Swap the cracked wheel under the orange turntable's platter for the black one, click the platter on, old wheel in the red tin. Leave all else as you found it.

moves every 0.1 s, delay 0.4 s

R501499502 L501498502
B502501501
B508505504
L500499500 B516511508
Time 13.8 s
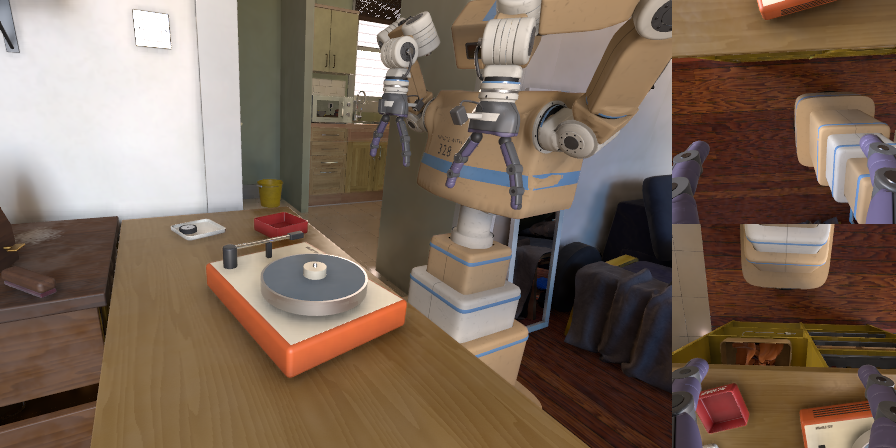C519 R534533480500600500544500410126t500426646i500574647e541459537 L565535406500600500456500590126t500575646i500426647e620458403

B524516512
B531520515
B535523518
B540526520
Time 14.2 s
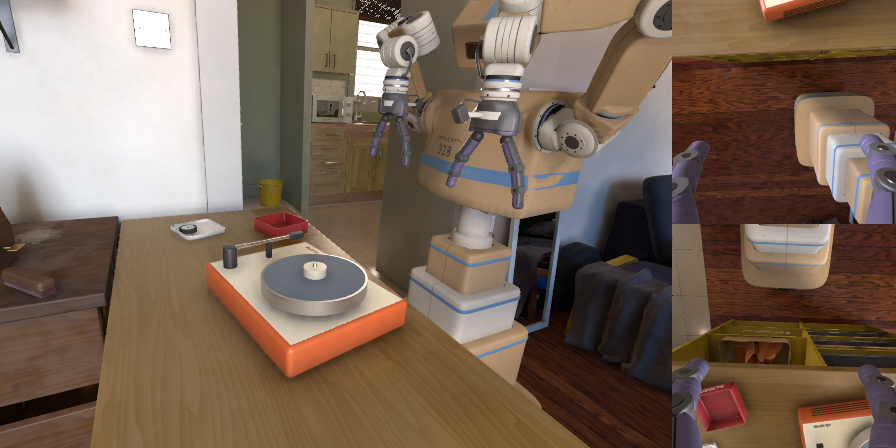C519 R533532477500600500545500411126t500426646i500574647e539459532 L564535402500600500455500589126t500575646i500426647e619458399

B542527521
B544529522
R500499501 B542528522
B540527520
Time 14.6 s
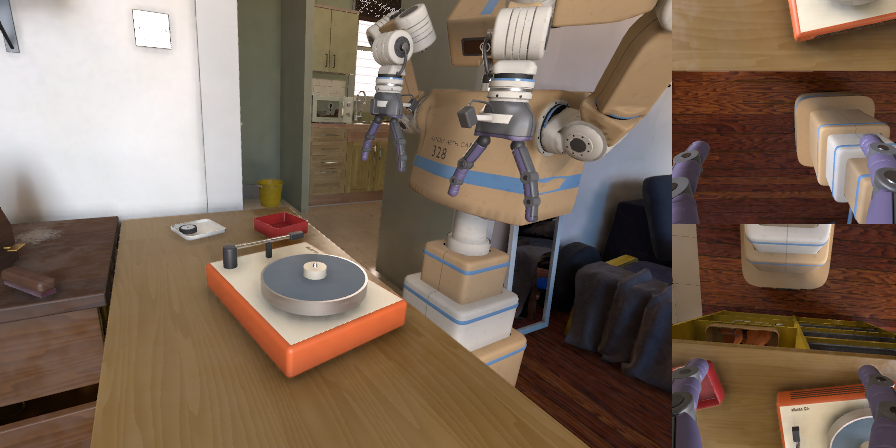C519 R526533457500600500549500413126t500426646i500574647e530459513 L561535384500600500451500587126t500575646i500426647e616458385

B536524518
B531520515
B525516513
B517511509
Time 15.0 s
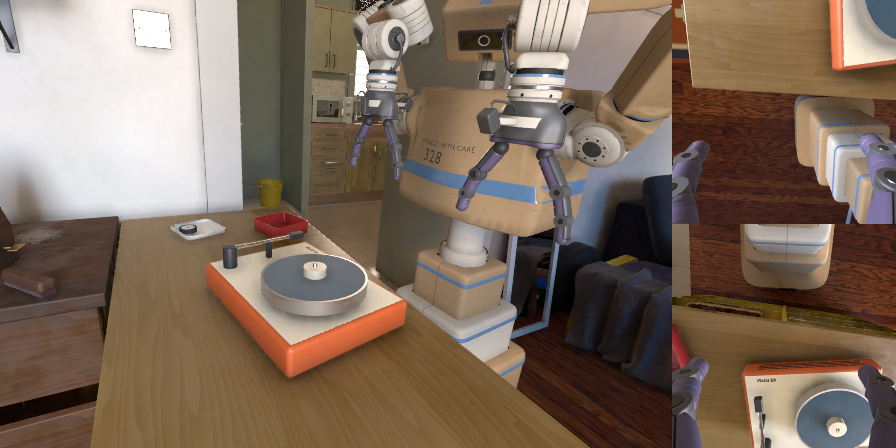C519 R519533432500600501555500416126t500426646i500574647e519459489 L559535362500600500445500584126t500575646i500426647e614458366

B508505504
hold
hold
hold
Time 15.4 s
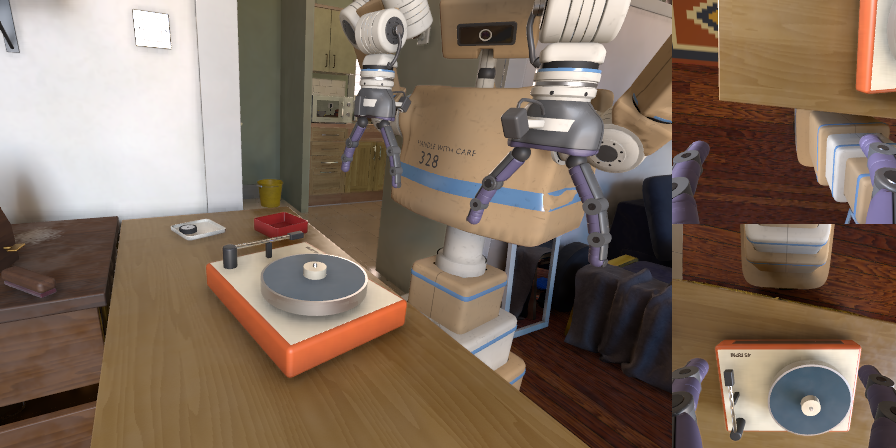C519 R516533418500600501558500418126t500426646i500574647e514459475 L558535349500600500442500582126t500575646i500426647e613458356

hold
hold
hold
hold
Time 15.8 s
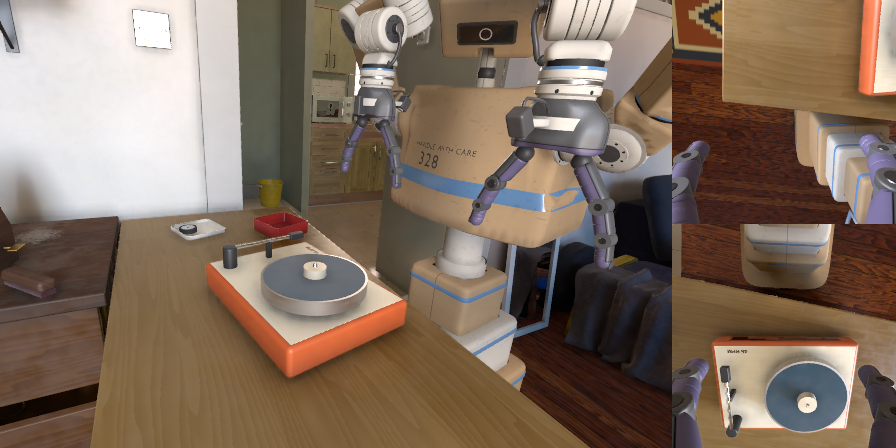C519 R516532418500600500558500418126t500426646i500574647e514459474 L558535349500600500442500582126t500575646i500426647e613458355

R505499510 L492501507499501501500t500493500i500507500
R510499518e492492514 L482505513499502502500t500488500i500512500
R514499527e488490520 L471508520499504502500t500489500i500512500
R516499532e487490523 L463510525498505503500t500491500i500511500
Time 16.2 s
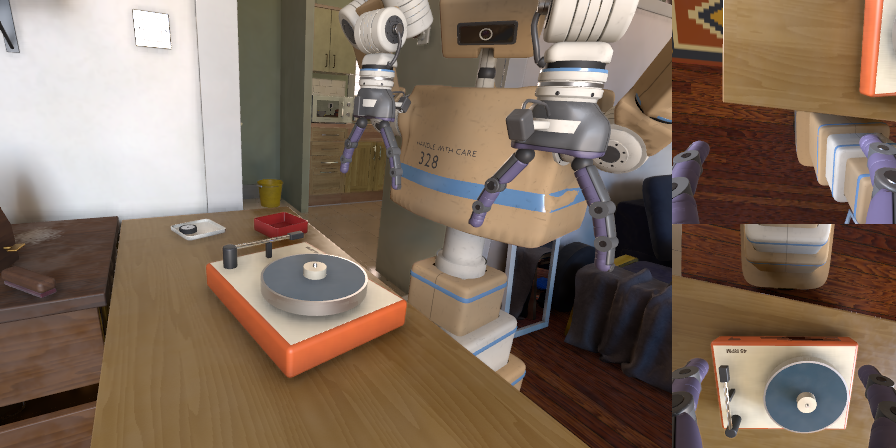C519 R516533417500600500558500418126t500426646i500574647e514459474 L558535349500600500442500581126t500575646i500426647e613458355

R514499529e491492520 L458512528498506504500t500493500i500511500
R511499520e496495512 L457513528498506505500i500511500
R507499510 L456513528498506505500t500495500i500511500
R502499504 L457512528499506505500t500494500i500511500
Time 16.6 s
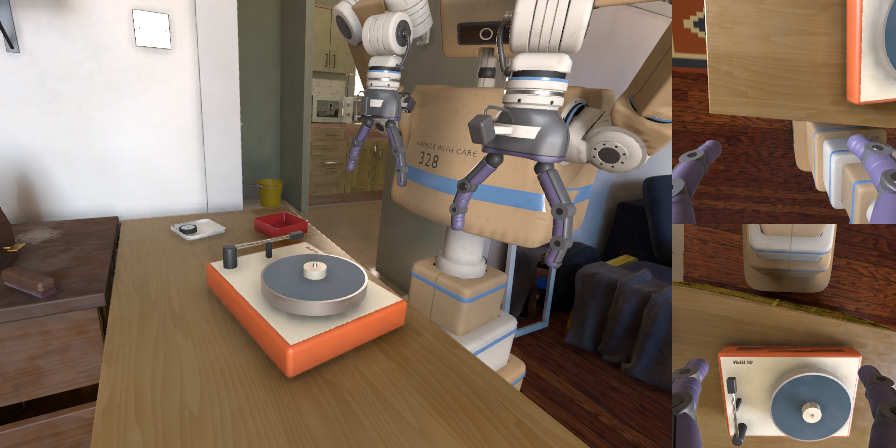C519 R521533427500600500558500418126t500426646i500574647e508455482 L547539356498600498446500584106t500562646i500439647e603459357

L456513528499506505500t500492500i500511500
L457513528498506505500t500492500i500511500
L457512529498506505500t500492500i500511500
L456512528498506505500t500492500i500505500
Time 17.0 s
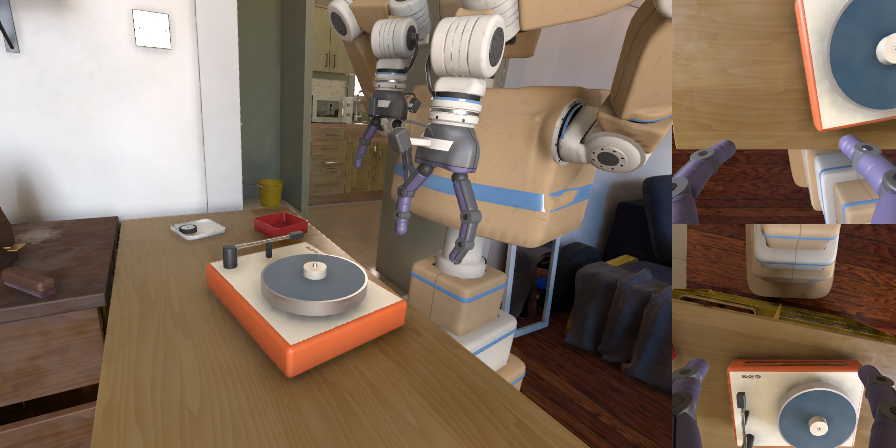C519 R524533432500600500558500418126t500426646i500574647e507454486 L527545367492600496454499589085t500554646i500453647e587462362

L458512527498505505500t500492500i500504500
L462511524498505505500t500493500
L471508518498504504500t500498499i500506499
L481505512499503503500t500489498i500520495
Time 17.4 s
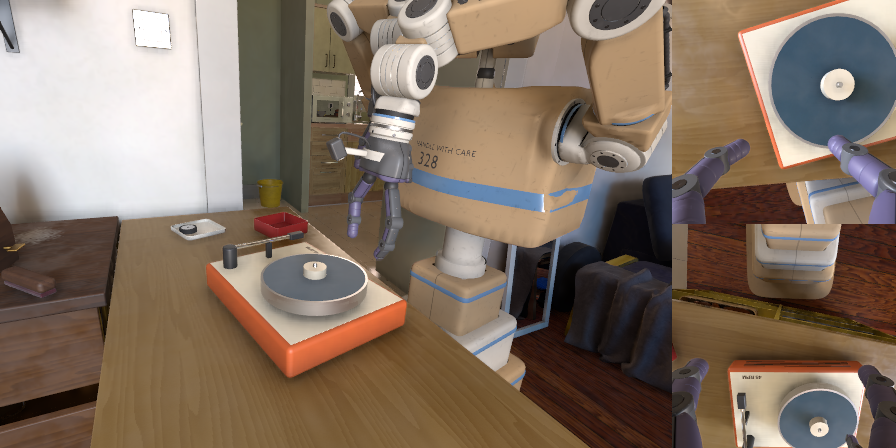C519 R524533432500600500558500418126t500426646i500574647e507454486 L508551378486599495462500593063t500544646i500464647e572467372

L491502507t500496499i500505499
L498499502t500486498i500514497
Lt500501501i500489502
hold
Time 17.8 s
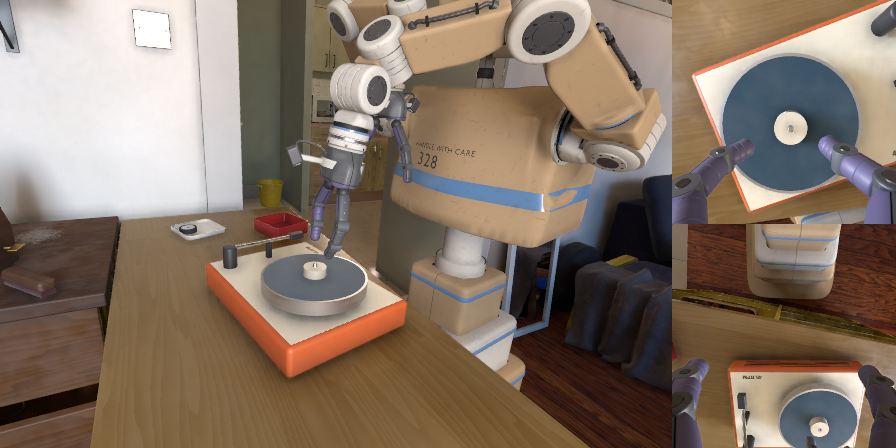C519 R524533433500600500558500418126t500426646i500574647e507454486 L495555386481598494468500595049t500537646i500471646e563473382

hold
hold
R502498501 L502498500
L502497500
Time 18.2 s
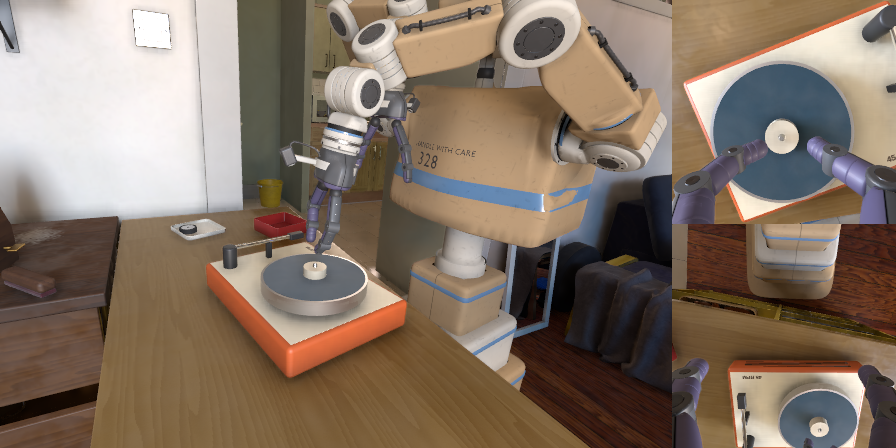C519 R524533432500600500558500418126t500426646i500574647e507454486 L494556387480598494468500595043t500531646i500472646e562473382

hold
hold
hold
L501506500
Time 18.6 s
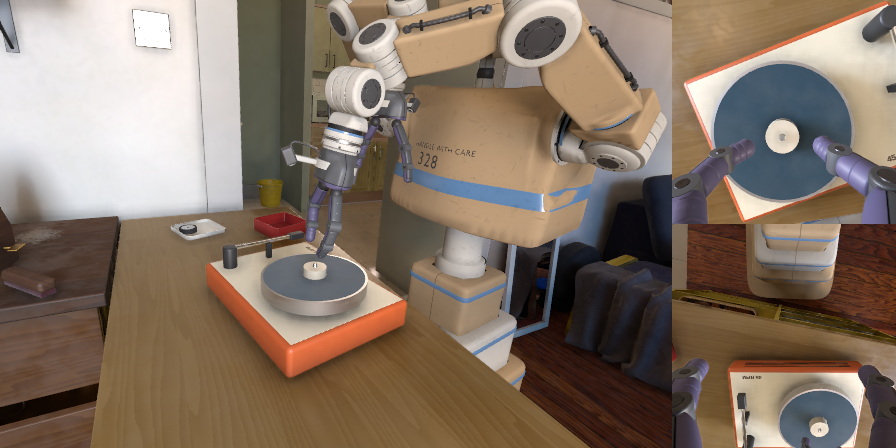C519 R524532432500600500558500418126t500426646i500574647e507454486 L494555387480598494468500595050t500534646i500467646e562473382

L502513500
R501499501 L502518500
L502519500
L501517500
L501512500
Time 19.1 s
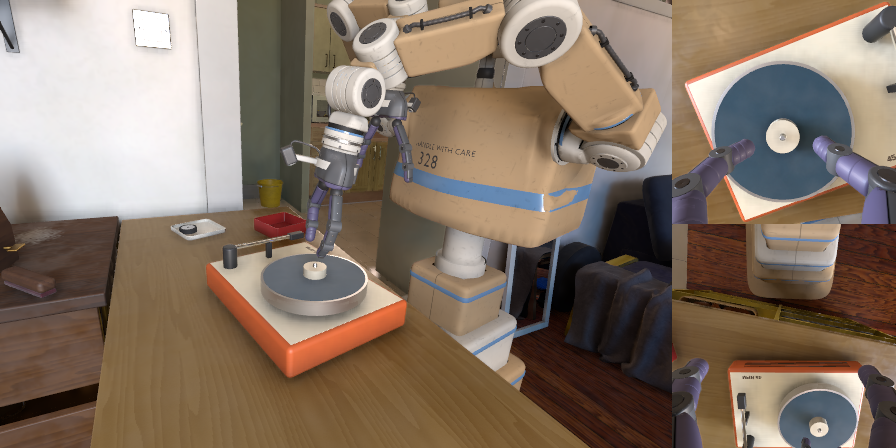C519 R524532433500600500558500418126t500426646i500574647e507454486 L494557386480598494468500595050t500534646i500467646e562474381

L501507501
hold
L501499501
hold
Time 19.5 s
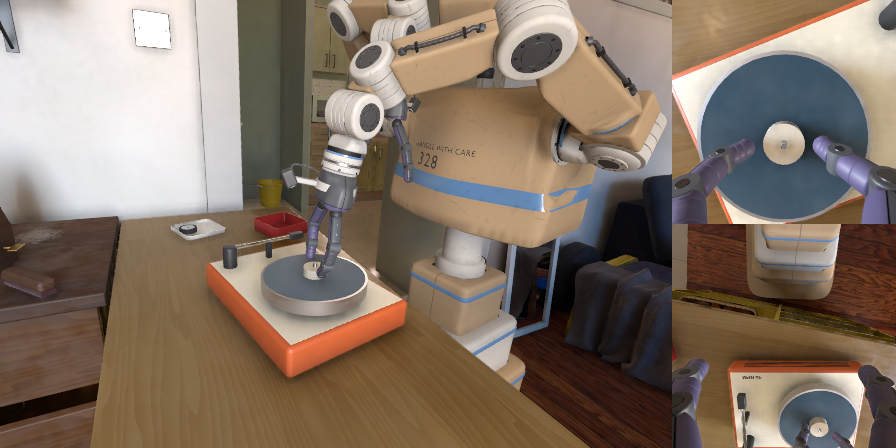C519 R524532433500600500558500418126t500426646i500574647e507454486 L494565386480598494468500595050t500534646i500467646e560478380

Lt500495500i500504501
hold
Lt500495500i500505500
Lt500495500i500505500
Lt500495500i500506500
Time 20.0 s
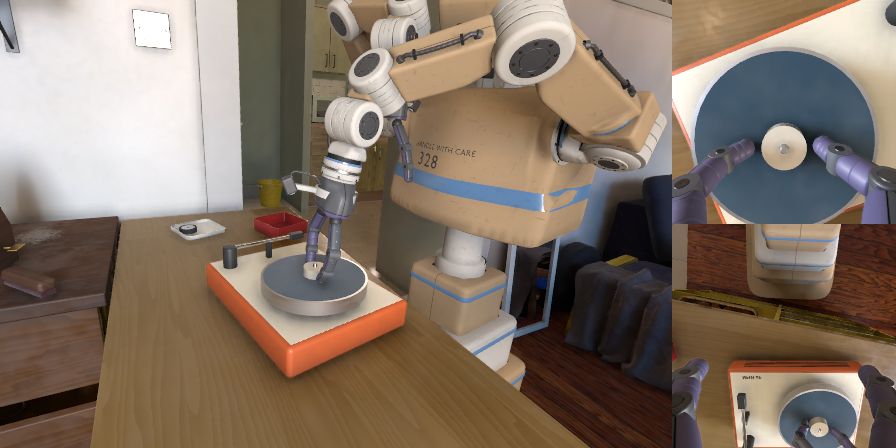C519 R524532433500600500558500418126t500426646i500574647e507454486 L494566386480598493468500595050t500533646i500467646e560478380

Lt500495500
Lt500499500i500506500
hold
Lt500501500i500506500
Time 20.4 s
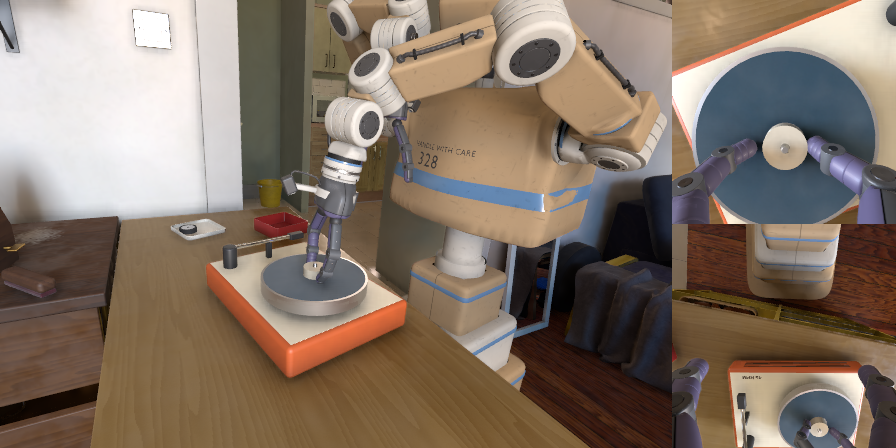C519 R524532433500600500558500418126t500426646i500574647e507454486 L495566386480598493468500595041t500526646i500469647e560478380

Li500506500
hold
Li500507499
hold
Li500507499
L501500501
Lt500493498i500509497
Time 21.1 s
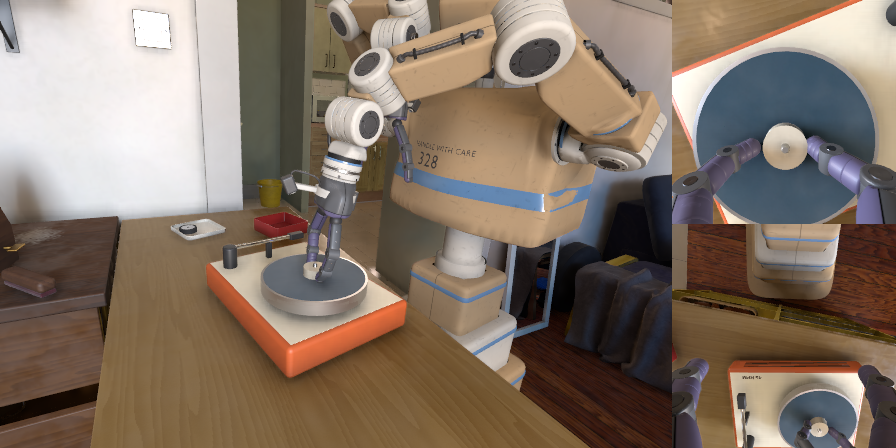C519 R524532433500600500558500418126t500426646i500574647e507454486 L495566386480598493468500595038t500527646i500472647e560478380

Lt500481493i500525490
Lt500472488i500538480
Lt500471486i500541477
Lt500477491i500534484
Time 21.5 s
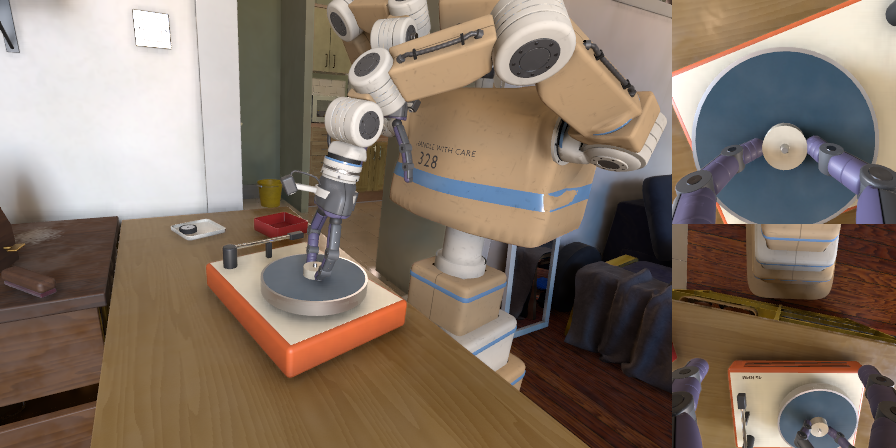C519 R524532433500600500558500418126t500426646i500574647e507454486 L494566386480598493468500595033t500526646i500477647e560478379

Lt500483495i500526490
Lt500480493i500530487
Lt500477491i500534484
Lt500478491i500533485
Lt500485495i500524491
Lt500488496i500520493
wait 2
L501498501
L501497501
L501495501
L501493501t500486495i500522492
L501491501t500482494i500527489
L501488501t500479492i500531486
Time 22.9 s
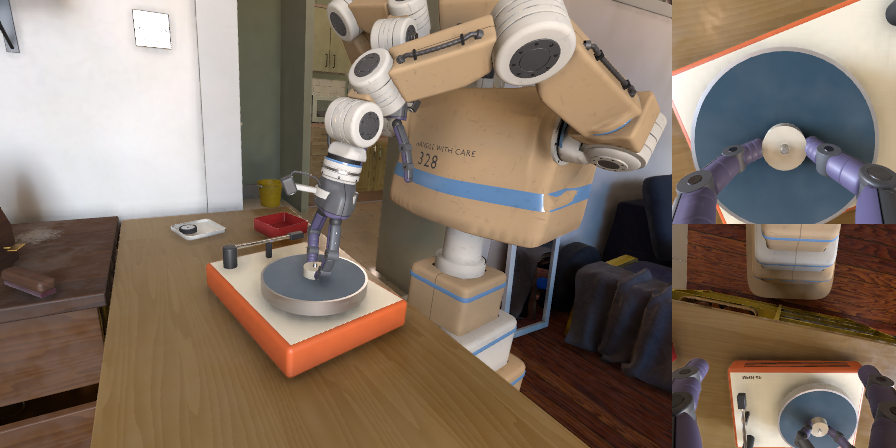C519 R524533433500600500558500418126t500426646i500574647e507454486 L494566386480598494468500595030t500524645i500478646e560478379

L501486501t500477491i500535483
L501488500t500475489i500538480
L501494502i500533482
hold
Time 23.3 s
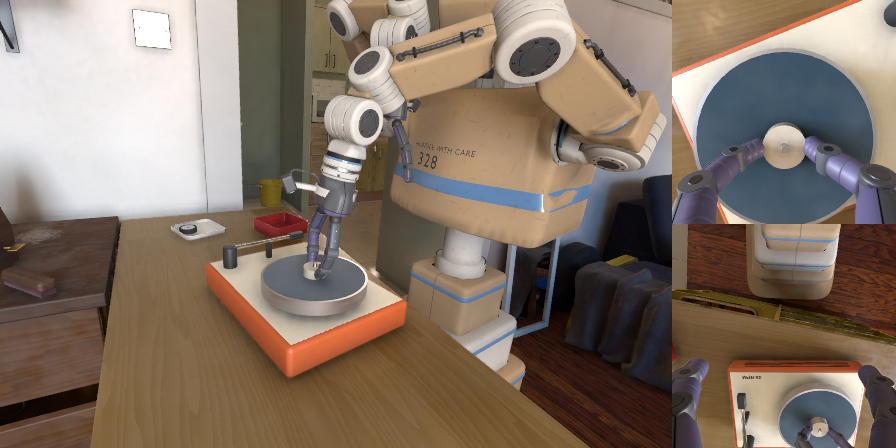C519 R524532432500600500558500418126t500426646i500574647e507454486 L494565386480598494468500595029t500523646i500478646e561477380

Lt500486494i500523487
Lt500508506i500492507
Lt500507506i500493507
Lt500505505i500495505
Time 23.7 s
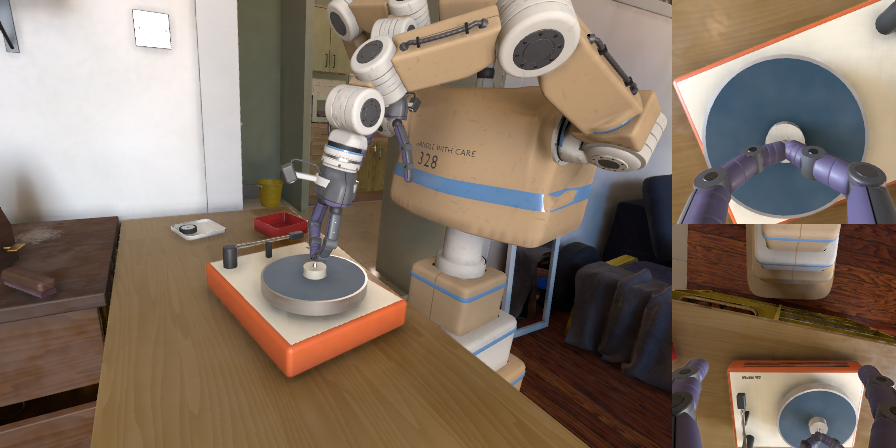C519 R524532433500600500558500418126t500426646i500574647e507454486 L494562386480598494468500595000t500507640i500497640e561476380

Lt500499502i500501502
Lt500496500i500504500
Lt500495500i500505500
Lt500507500i500489500
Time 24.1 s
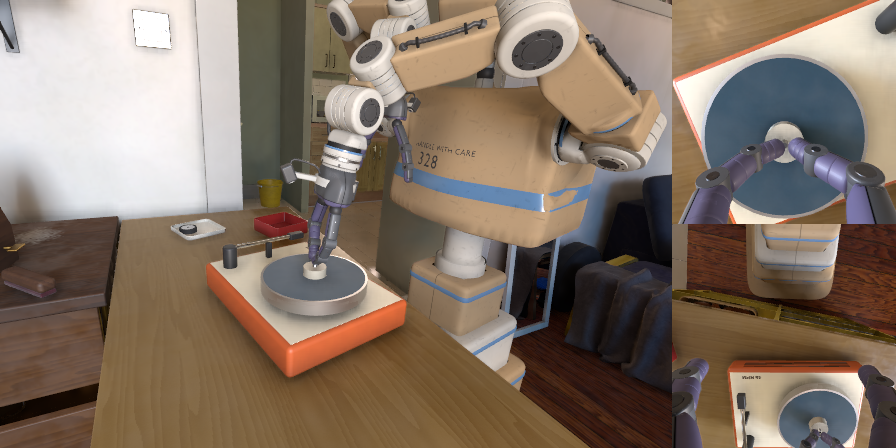C519 R524533433500600500558500418126t500426646i500574647e507454486 L494562386480598494468500595006t500514646i500491646e561476380

Lt500521500i500474500
Lt500521500i500473499
Li500483500
Li500494500
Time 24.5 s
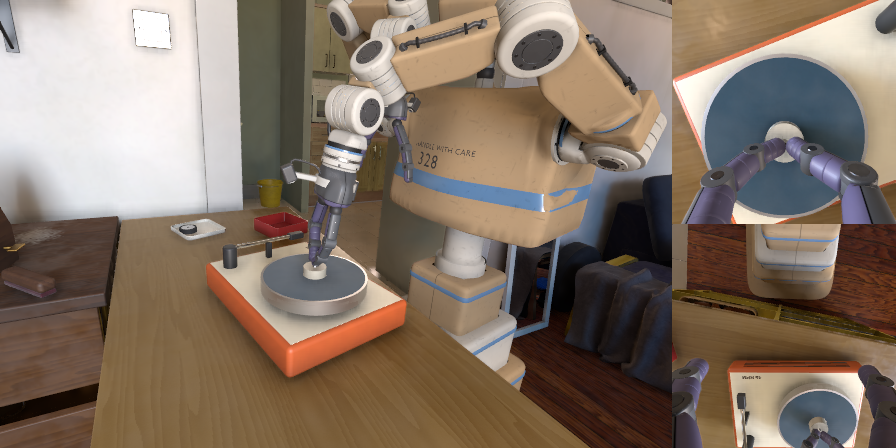C519 R524532433500600500558500418126t500426646i500574647e507454486 L494562386480598494468500595001t500511646i500493647e561476380

hold
hold
hold
L501503501
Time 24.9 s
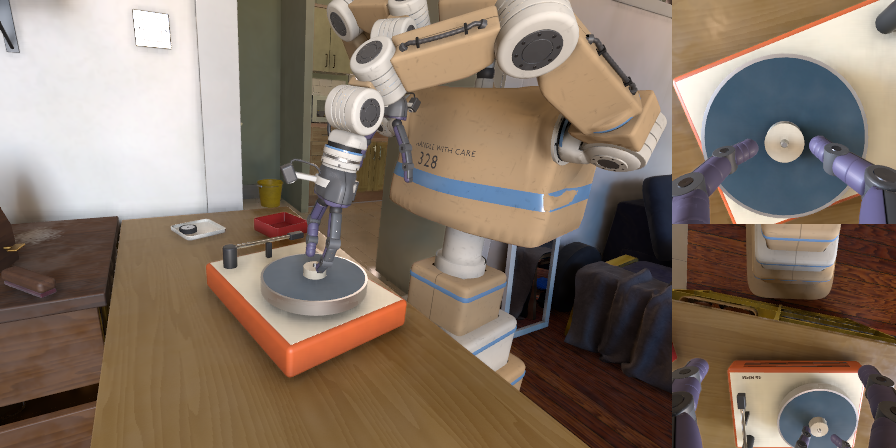C519 R524532433500600500558500418126t500426646i500574647e507454486 L494562386480598494468500595046t500532646i500469647e561476380

L501507501
L501509501
L502508501
L502505501
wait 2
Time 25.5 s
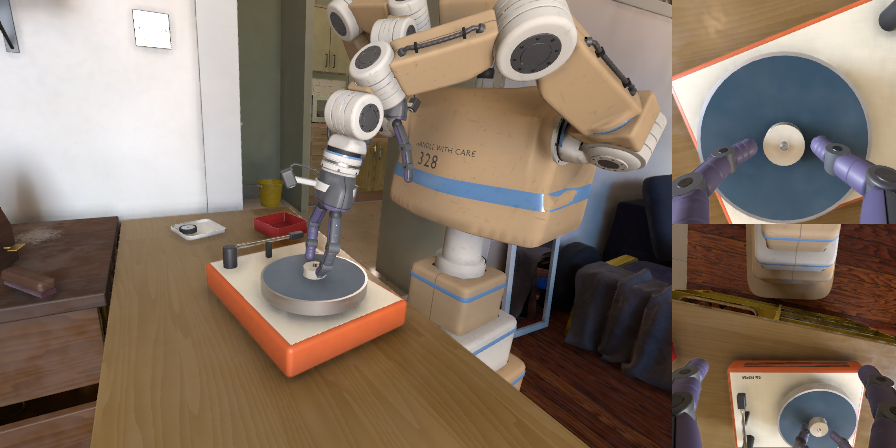C519 R524532433500600500558500418126t500426646i500574647e507454486 L494565386480598494468500595046t500532646i500469647e560478380

Lt500495500i500505500
L500500500
Lt500495500
Lt500495500i500505500
Lt500495500i500505500
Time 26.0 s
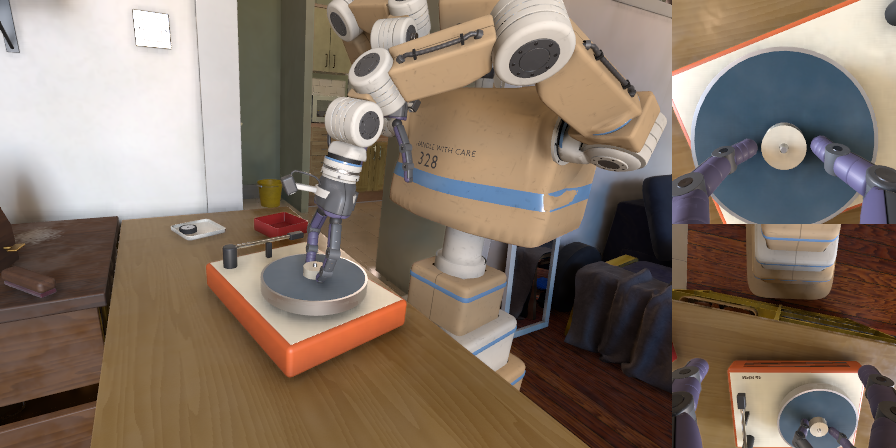C519 R524532433500600500558500418126t500426646i500574647e507454486 L494566386480598493468500595046t500532646i500469647e560478380

L501500501t500494500i500505500
Lt500499500i500505500
Li500505500
Lt500493498i500508498
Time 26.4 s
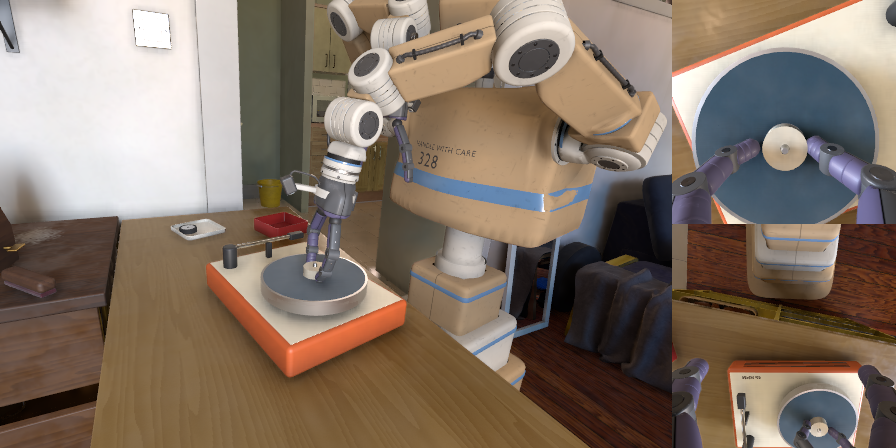C519 R524532433500600500558500418126t500426646i500574647e507454486 L494566386480598493468500595038t500526646i500472647e560479380

Lt500480493i500524491
Lt500470486i500537481
Lt500469485i500540478
Li500541478
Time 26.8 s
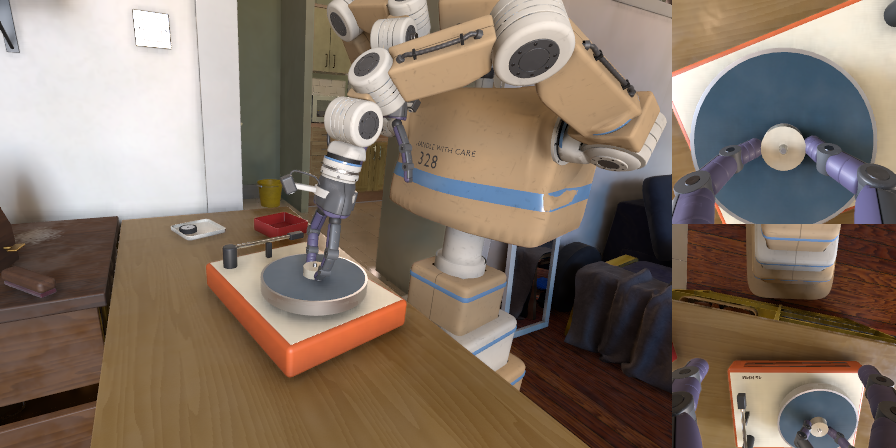C519 R524532433500600500558500418126t500426646i500574647e507454486 L494566386480598494468500595034t500525647i500475647e560478380

Lt500470486
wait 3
L502498500
L502497500
L501495500
L501494500
L502492500
L502491500
L501490500
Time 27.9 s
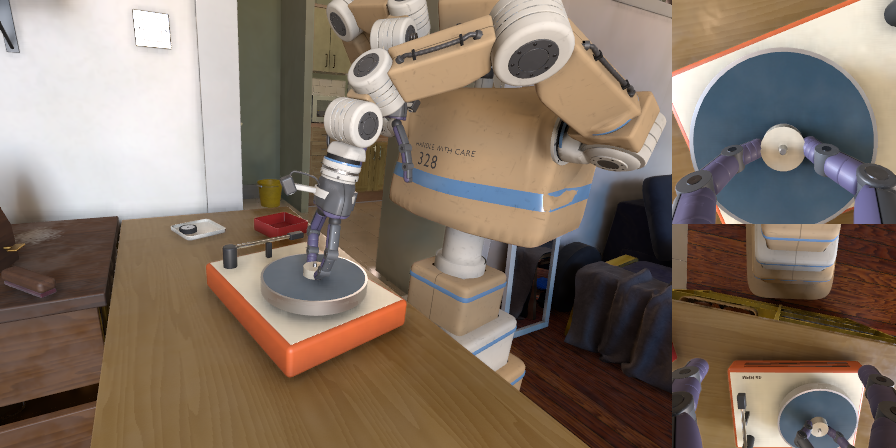C519 R524533433500600500558500418126t500426646i500574647e507454486 L494566386480598494468500595028t500522646i500477646e560478380

L501494500
hold
hold
hold
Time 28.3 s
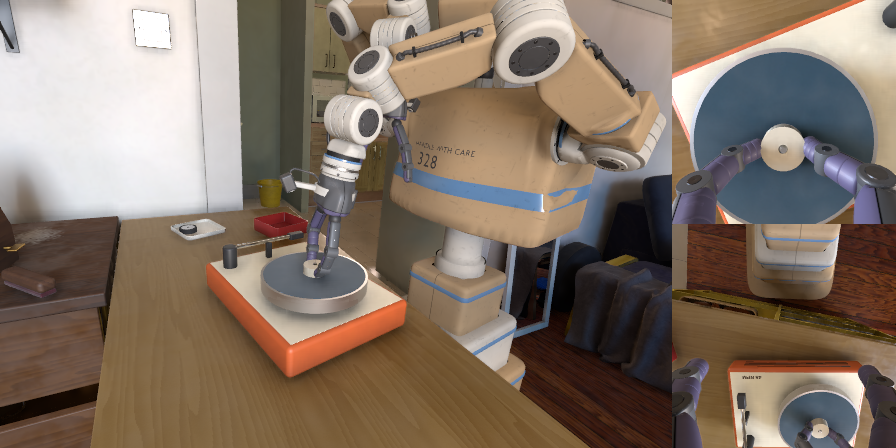C519 R524532433500600500558500418126t500426646i500574647e507454486 L494565386480598494468500595028t500522646i500477646e561477380

R498502498499497500500t500506500i500493500 L502495501
R494505494499493501500t500512500i500488500 L502491501t500481491i500529485
R490508490498488501500t500511500i500489500 L501485501t500486495i500521491
R489510488497485501500t500509499i500490499 L501480501t500484493i500525488
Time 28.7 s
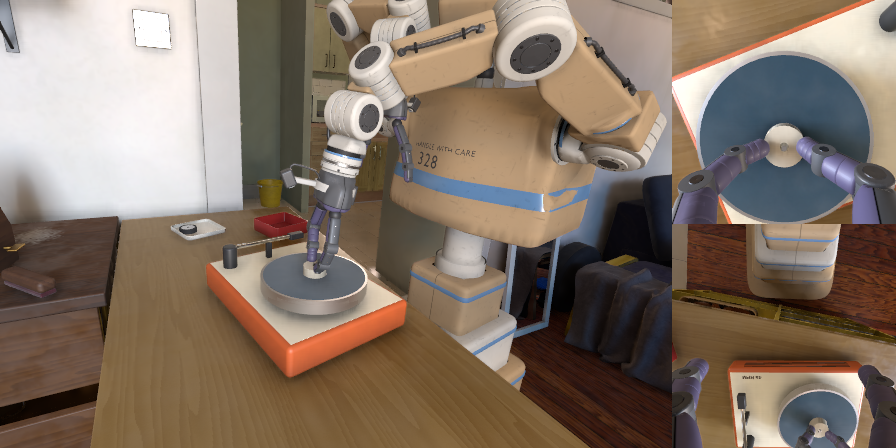C519 R524532433500600500558500418126t500426646i500574647e507454486 L494564386480598493468500595019t500517644i500482645e561477380

R487511487496484501500t500507500i500489500 L501476501t500481491i500529485
R485512485496483502500t500506500i500489500 L502476500t500478489i500532483
R485512485496482502500t500506500i500488500 L503480495t500475487i500536480
R485512485496482502500t500506500i500489500 L504484486
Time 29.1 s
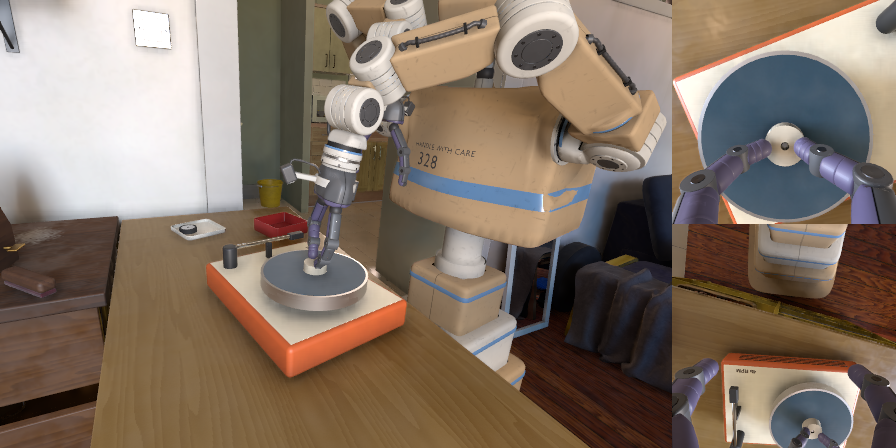C519 R521536429500600498568499427108t500437646i500562647e506455484 L494560386480598494468500595019t500517644i500482645e562474381

R485512484496482502500t500507500i500489500 L508490474
R485512484497482502500t500508500i500489500 L511495464i500536479
R486512485497483501500t500508500i500495500 L512499460
R485512485496483501500t500508500i500495500 L511500461
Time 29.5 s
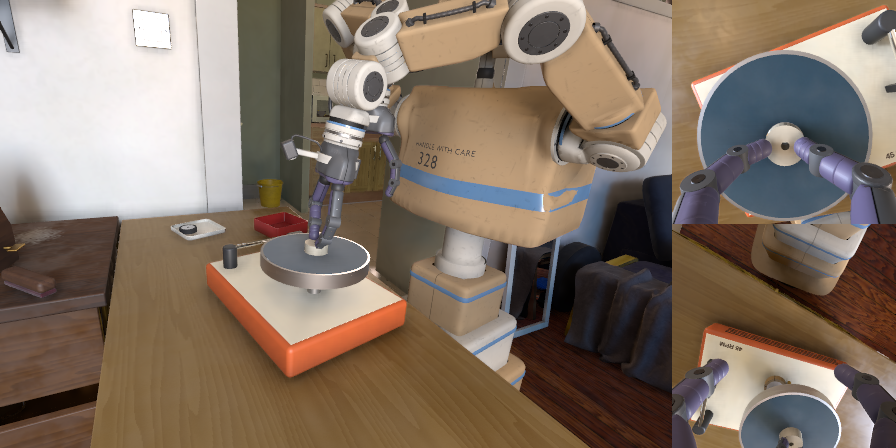C519 R514541422499600493585497447087t500445646i500549647e504459482 L495552384480598494468500595018t500517645i500482645e564471381

R485512485496482502500t500508500 L509500470
R485512486496482502500t500508500 L506499481e502508489
R485512486496483501500t500505499i500487498 L504499491
R485512486496483501500t500503500i500499500
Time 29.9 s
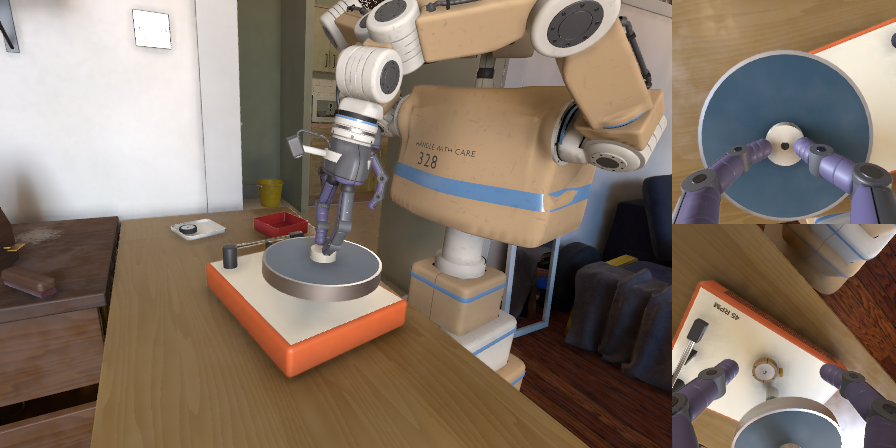C519 R507547415500599488596497471067t500455646i500538647e503463478 L499551369480598494468499595018t500517645i500482645e569470372

R486512487496483502500
R487510488496485502500 L501497502
R490507491497488501500
R494504495498492501500
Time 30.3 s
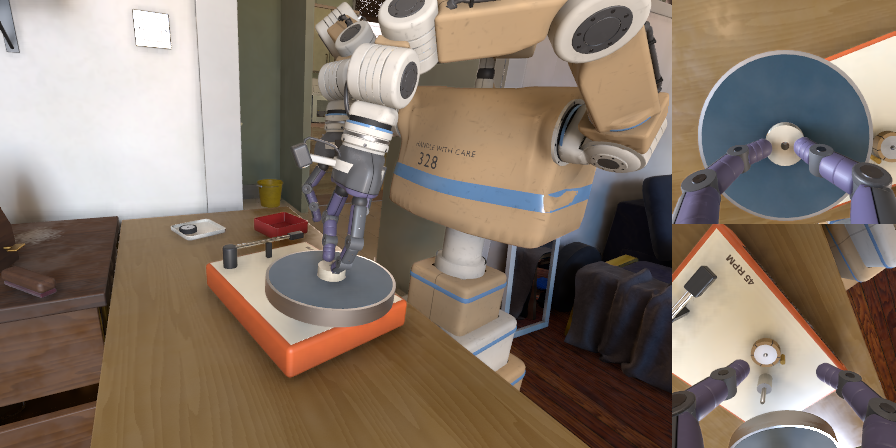C519 R501553408502599483600497497052t500463646i500531646e501468475 L501552361480598494468499595018t500517645i500482645e571472369

R497502498
hold
hold
hold
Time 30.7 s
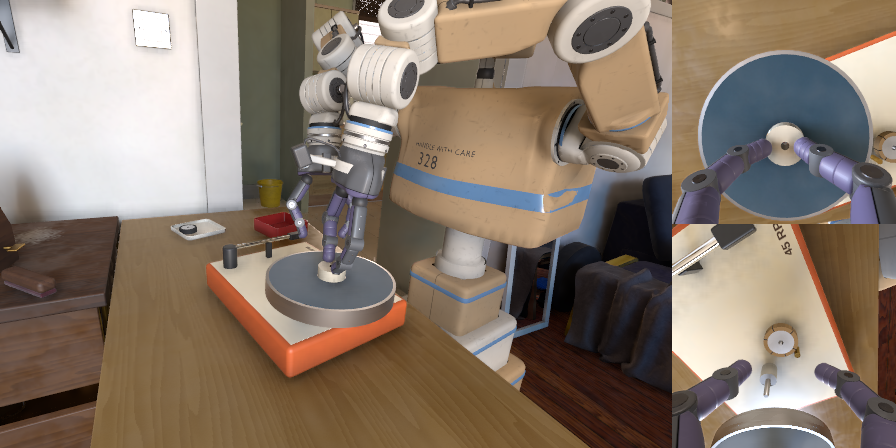C519 R496557402504598480598499518055t500464646i500535647e500471473 L501552361480598494468500595018t500517645i500482645e571472369

hold
hold
R501498502 L501497503
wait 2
L501498501
hold
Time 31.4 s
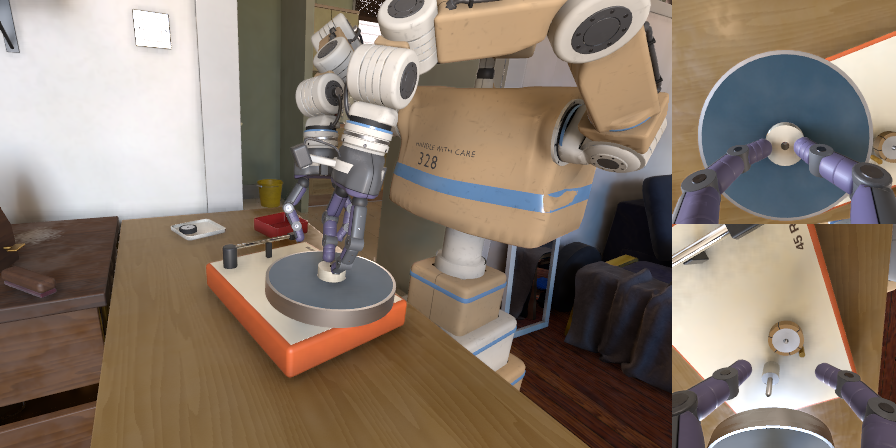C519 R495558402504598479598500519055t500464646i500535647e500472472 L501552361480598494468500595018t500517645i500482645e571472369

L502498501
L504499499
L506501494
L511506487
L516509481
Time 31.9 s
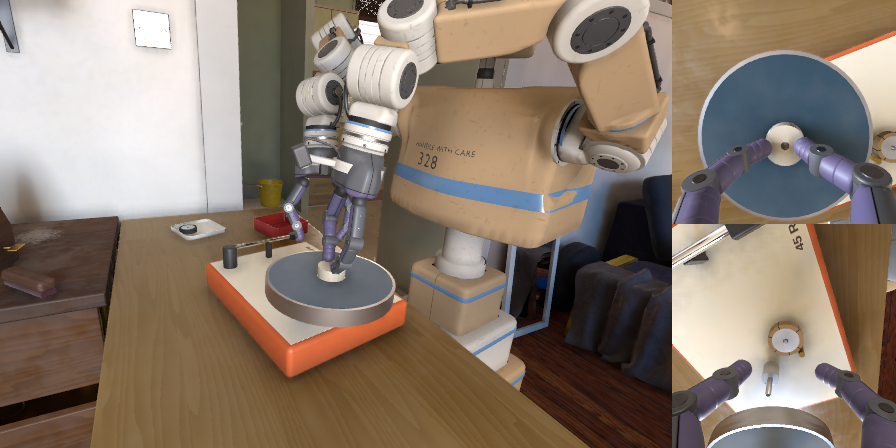C519 R495558402504598479598500519055t500464646i500535647e500472472 L501552362480598494468500595018t500517645i500482645e571472369

L521510475e513510476
L524511471e516512474
L524510471
L522508473
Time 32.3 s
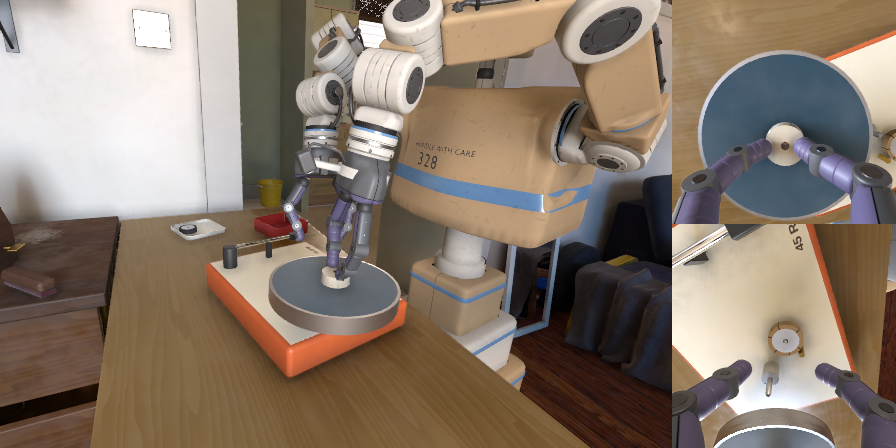C519 R495558402504598479598500519055t500464646i500535647e500472472 L504554358480598494468500595018t500517645i500482645e574473364

L519508478
L516511482e509515485
L510515489
L506520494
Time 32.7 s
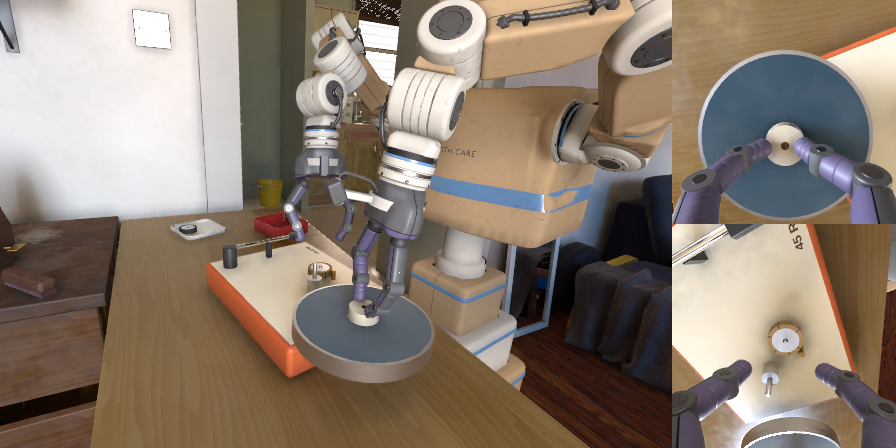C519 R495558402504598479598500519055t500464646i500535647e500471472 L514560345480598494468499595018t500517645i500482645e583476354

L503522499
L501521501
L501517502
L501513502
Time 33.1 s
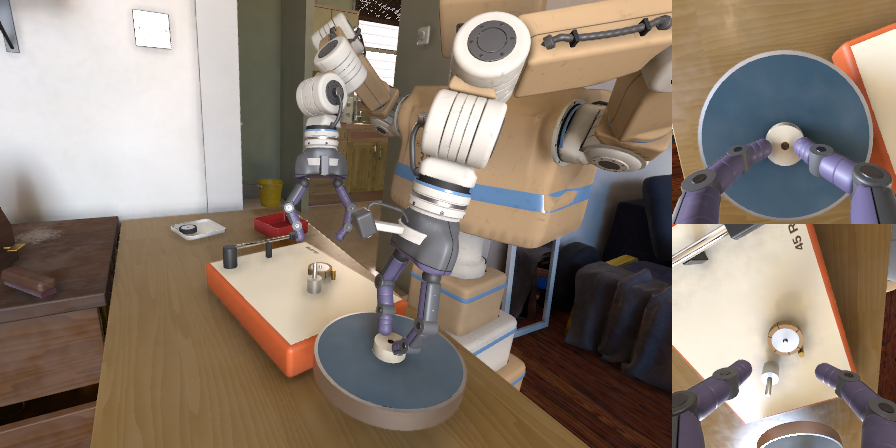C519 R495558402504598479598500519055t500464646i500535647e500472473 L519567338480598494468499595018t500517645i500482645e586482348

L501508502
L500503502
L500500502
hold
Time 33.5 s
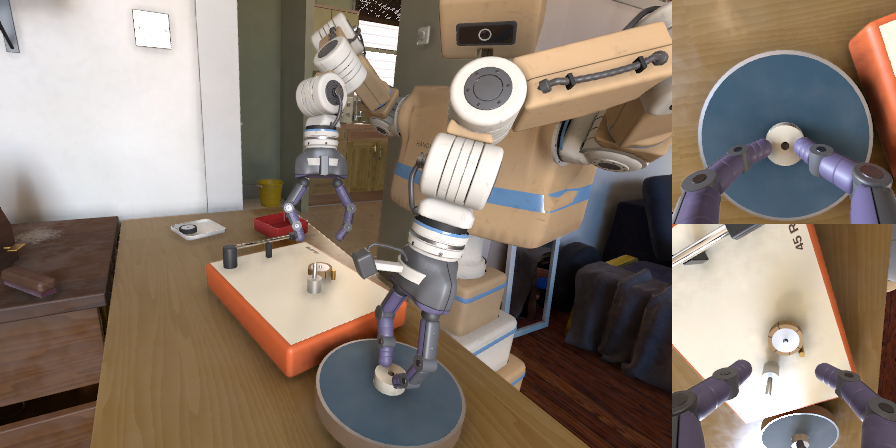C519 R495558402504598479598500519055t500464646i500535647e500471473 L520576337480598494468500595018t500517645i500482645e585487347

hold
R501508501 L501500501t500478489i500532482
R501518501 Lt500492496i500516493
R502525500 Lt500508501i500495500
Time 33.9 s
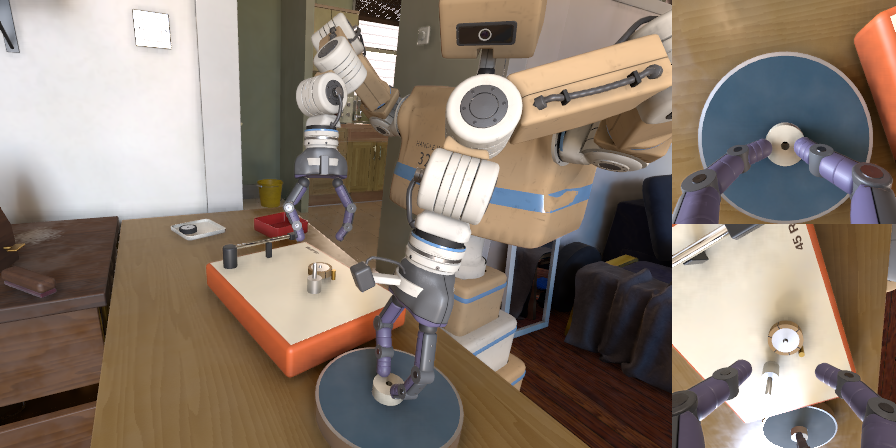C519 R495558402504598479598500519055t500464646i500535647e500471473 L519578338480598493468500595018t500517645i500482645e584488347

R502526500e492522492 Lt500514501i500487501
R501523501e492520494 Lt500516502i500484502
R500518501 Lt500516502i500488502
R500509501 L501500502t500510501i500496500
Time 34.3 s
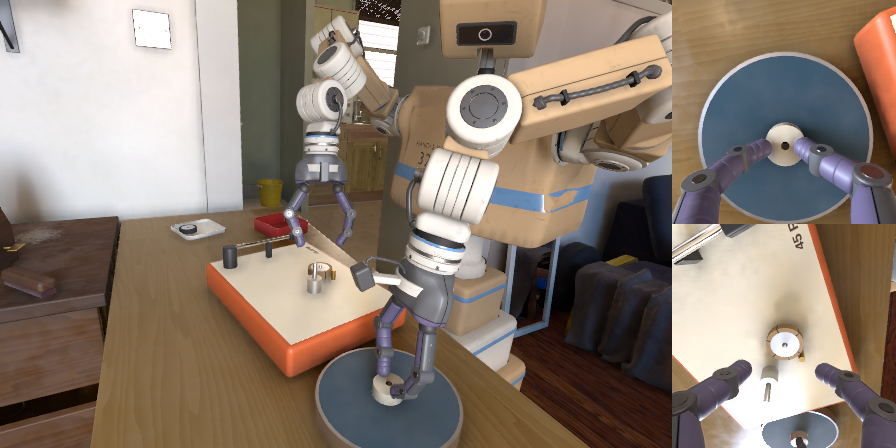C519 R495563402504598480598500519055t500464646i500535647e498475471 L519578337480598493468500595019t500517644i500482645e584488347

L501501502t500501500
L501502502t500497500
L501503502t500496500
L501503502
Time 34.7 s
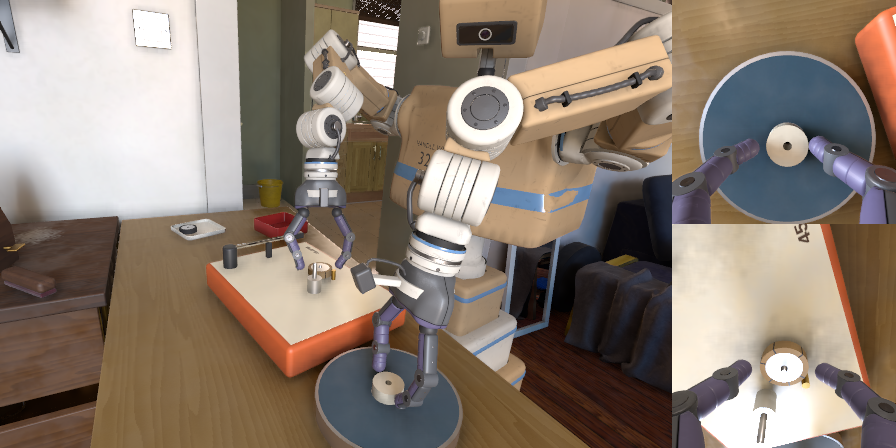C519 R496573401504598480598500519055t500464646i500535647e496481469 L519579337480598494468500595049t500534646i500469647e584488347

L501502502
hold
Li500500501
hold
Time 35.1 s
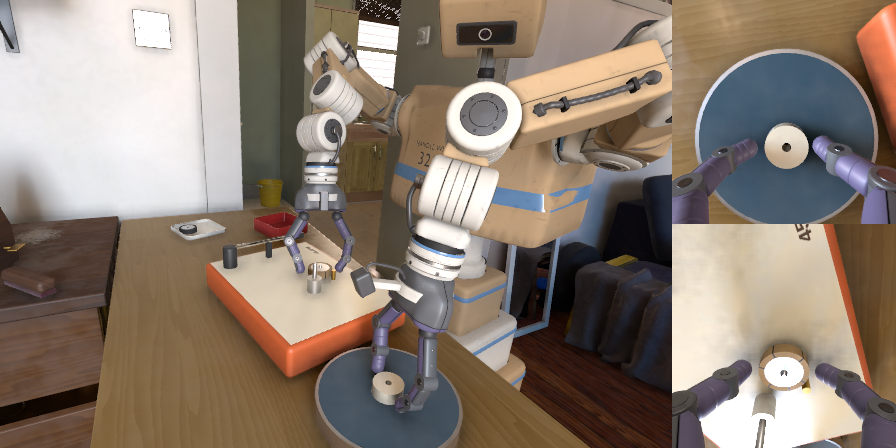C519 R496573401504598479598500519055t500464646i500535647e496481469 L520580338480598494468500595047t500532646i500469646e584489346

hold
Rt500505500i500495500 Lt500495500i500505500
L500500502
R501499502t500505500i500495500 Lt500495500
Rt500505500i500494500 Lt500495500i500505500
Rt500504499i500494499 Lt500495500i500505500
Rt500514496i500480494 Lt500494500i500500501
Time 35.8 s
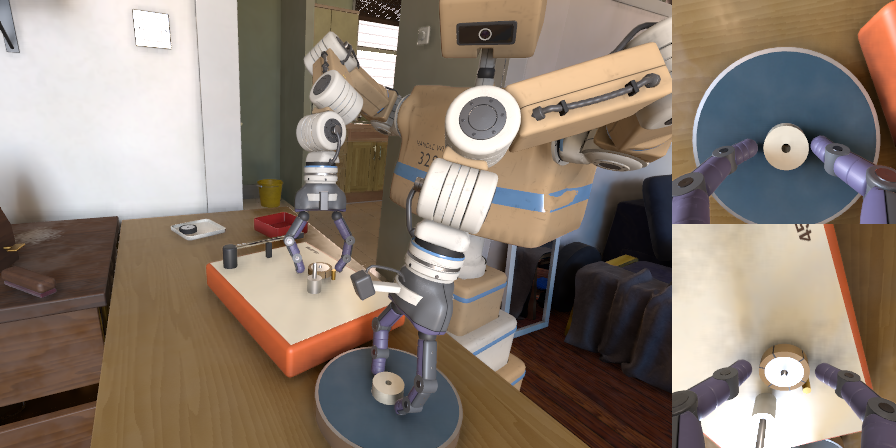C519 R496573401504598479598500519051t500466646i500533647e496481469 L520581338480598493468500595043t500529646i500470647e584489346

Rt500520493i500471489 Lt500494498i500508498
Rt500518495i500474491 Lt500483493i500525491
Ri500476492 Lt500473487i500539481
Rt500515496i500478493 Lt500472487i500539480
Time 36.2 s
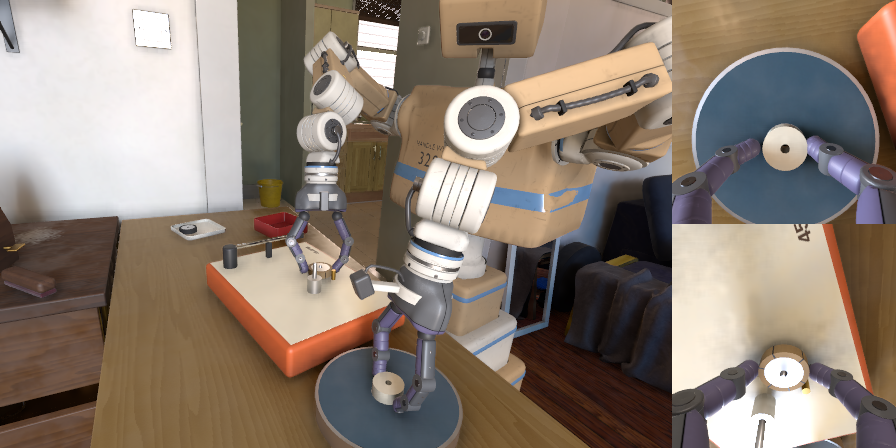C519 R496573401504598479598500519041t500471646i500528647e496481469 L519581338480598494468500595036t500526646i500473647e584489346

Rt500514496i500479494 Lt500472487i500540480
Rt500513497i500481495 Lt500475489i500536483
Rt500512497i500482495 Lt500480493i500529489
Rt500511497i500483495 Lt500487496i500520494
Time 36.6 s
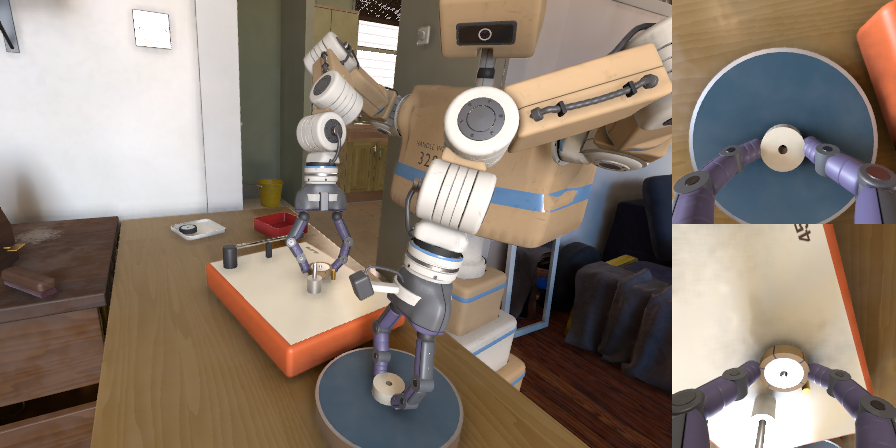C519 R496573401504598480598500519037t500473645i500527646e496481469 L519581338480598494468499595029t500522645i500477645e584490346

Rt500510497i500484495 Lt500488497i500518495
Ri500486496 Lt500485495i500523492
Rt500509498 Lt500481493i500527489
R500493501 Lt500477490i500533485
R500483501 Lt500474488i500537482
R500473502 Lt500472487i500540479
R501468503
